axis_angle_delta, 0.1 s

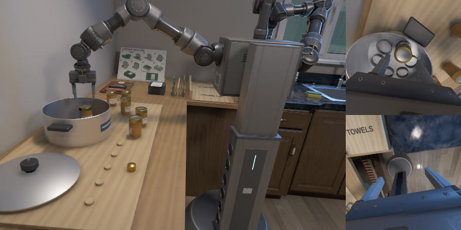R 353 -160 334, 0 0 -100, 0 -100 0, 110. L -59 818 157, 0 0 -100, 24 -97 0, 68. Base. Camera -1102 469 508, 93 -6 -37, -4 -100 7

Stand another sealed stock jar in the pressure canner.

right position: 0.0 0.0 0.0
left position: 2.9 -0.7 1.6; rotation: 0.00 0.00 1.00 6.7; gripper: 7.8
base: 0.0 0.0 0.0
